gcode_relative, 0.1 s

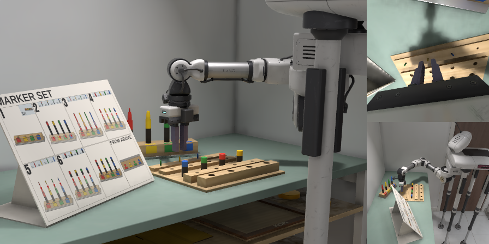R 705 19 62, -1 1 -100, -1 -100 -1, 18. Base. Camera -597 1136 429, 74 -65 -17, -66 -75 1

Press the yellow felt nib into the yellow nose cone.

G91 G1 X0.2 Y-0.1 Z-1.2
